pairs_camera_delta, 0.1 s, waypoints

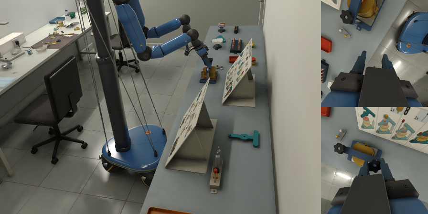R 307 -295 1928, 48 67 56, 26 50 -83, 35. L 230 -410 2109, 28 85 45, -96 27 9, 48. Base. Camera 1823, -9 -84 -54

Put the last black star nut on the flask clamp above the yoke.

R: position x=+6 y=+6 z=+7 rotation rx=+0.1 ry=+0.0 rz=-0.2 grip=-11 | L: position x=-44 y=-17 z=+26 rotation rx=-4.7 ry=-11.0 rz=-11.0 | base forward=+0 left=-1 turn_left=+0.0
